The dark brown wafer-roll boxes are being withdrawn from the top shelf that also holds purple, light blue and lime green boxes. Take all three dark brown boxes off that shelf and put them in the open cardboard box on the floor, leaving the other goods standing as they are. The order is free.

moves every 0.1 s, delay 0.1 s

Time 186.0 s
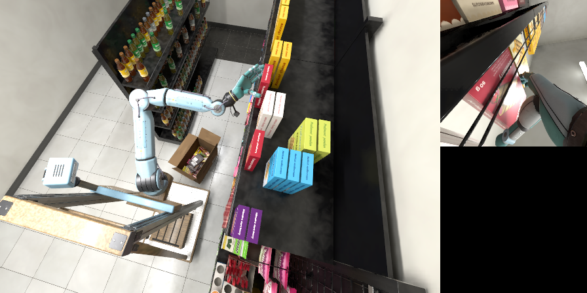C567 R547660398577442475529498596096t515475615i521619615m504620617r488619614l472616593e402686394

R498497499502500507500
R498496499503500511500
R498496499504500513500
R498496499505499516500
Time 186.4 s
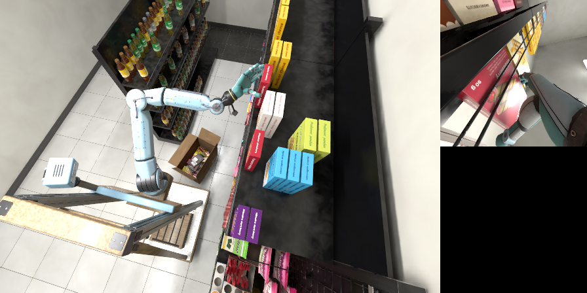C567 R547659397581448474530498595096t515475615i521619616m504620617r488620613l472616593e400682391

R498495498506499518500
R498495498506499519500
R499494498506500520500
R499495499506500520500
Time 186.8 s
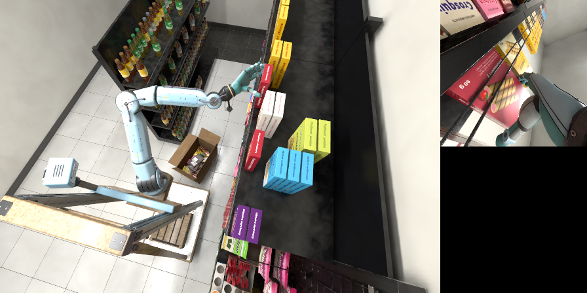C567 R547659397590467472529498596096t515475615i521619616m504620617r488620613l472616593e396669379

R499494499507499520500
R499495499507499520500
R499494498506499519500
R499494498506499519500
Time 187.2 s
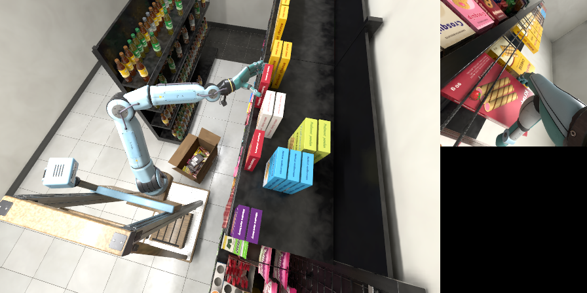C567 R547659397595492470530498596096t515475615i521619616m504620617r488620613l472616593e397657363

R500494498506499519500
R500494498506500519500
R500494498506500518500
R499494499505499516500
